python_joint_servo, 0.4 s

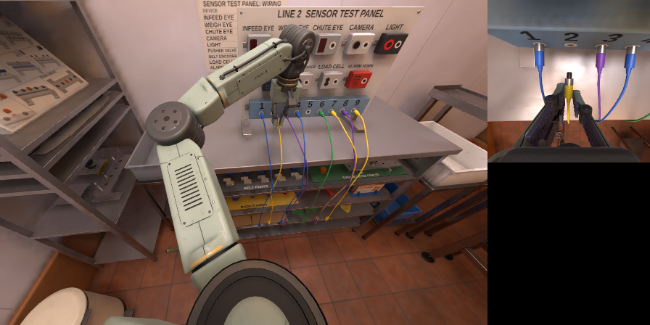R joints -42 107 72 86 -97 -104 -62, 791 -19 994, 17 4 -99, 27 -96 0, 13. Torso joints 582. Base. Head 10 45. Camera 236 14 1314, 70 12 -71, 17 -99 0
arm.servo_j([-0.734, 1.862, 1.260, 1.497, -1.697, -1.808, -1.080])
arm.gripper.move(0.013)
torso.move(0.582)
base.move(0.000, 0.000, 0.000)
head.move(0.173, 0.785)

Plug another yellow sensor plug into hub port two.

arm.servo_j([-0.735, 1.861, 1.260, 1.496, -1.693, -1.806, -1.077])
arm.gripper.move(0.000)
head.move(0.172, 0.784)
